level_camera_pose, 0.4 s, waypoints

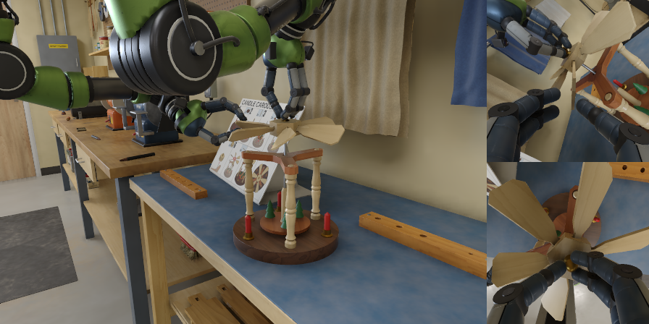R 79 79 729, 0 100 0, 70 0 -71, 4, tips 0 -10 145, 12 12 146, -12 11 146. L -18 114 811, 93 10 -36, -26 87 -42, 18, tips 0 18 146, 12 -17 147, -12 -17 146. Base. Camera 361, -1 24 97, 100 3 0
R520520432500600500570500429004t500500500i500500500m500500500 L496528453593510464474587458018t500500500i500500500m500500500 B500500500

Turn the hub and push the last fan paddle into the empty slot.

R520520433500600500555500416000t500503499i500496499m500499500 L484516457597505477487592462018m500501500
